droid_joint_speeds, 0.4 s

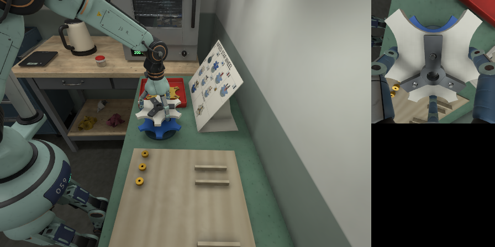R joints -32 29 97 -4 50 31, 439 268 122, 0 -1 -100, 100 6 0, 127, tips 0 -72 148, 61 36 148, -62 36 148. Torso joints 315. Base. Camera 539 -347 631, 2 72 -70, 100 0 3

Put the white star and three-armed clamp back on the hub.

[0.00, 0.04, 0.02, 0.00, -0.06, 0.00, 0.07, 0.000, -0.120, 0.004, 0.153, 0.090, 0.024, -0.157, 0.095, 0.023, 0.000, 0.000, 0.000, 0.000]
